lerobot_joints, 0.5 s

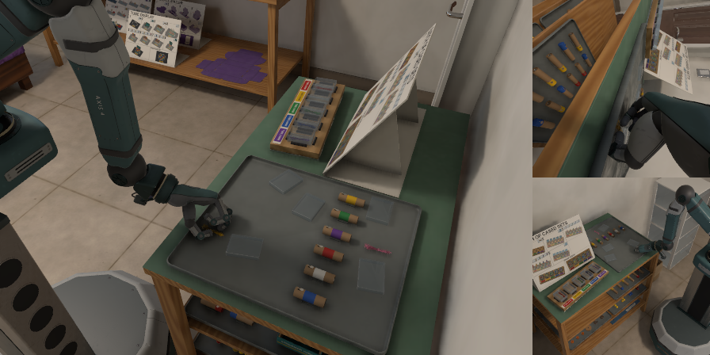R joints 76 48 135 -61 -62, 157 -472 5, -38 -65 -66, 86 -51 0, 4, tips 18 33 105, 18 61 106, 6 43 71. Torso joints 627. Base. Camera -308 -801 694, 67 31 -68, 42 -91 0
{"j1.pos": 75.7, "j2.pos": 48.1, "j3.pos": 134.7, "j4.pos": -61.2, "j5.pos": -62.4, "grip.pos": 5, "thumb_x.pos": 17.5, "thumb_y.pos": 33.1, "thumb_z.pos": 104.5, "index_x.pos": 18.3, "index_y.pos": 61.4, "index_z.pos": 105.8, "middle_x.pos": 6.2, "middle_y.pos": 43.4, "middle_z.pos": 70.9, "t1.pos": 627.0, "forward.pos": 0.0, "left.pos": 0.0, "turn_left.pos": 0.0}

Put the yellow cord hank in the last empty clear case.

{"j1.pos": 78.5, "j2.pos": 42.6, "j3.pos": 132.2, "j4.pos": -43.2, "j5.pos": -47.9, "grip.pos": 8, "thumb_x.pos": 17.8, "thumb_y.pos": 30.8, "thumb_z.pos": 105.8, "index_x.pos": 17.6, "index_y.pos": 63.9, "index_z.pos": 107.4, "middle_x.pos": 6.2, "middle_y.pos": 43.5, "middle_z.pos": 73.5, "t1.pos": 627.0, "forward.pos": -0.3, "left.pos": 0.0, "turn_left.pos": 0.0}
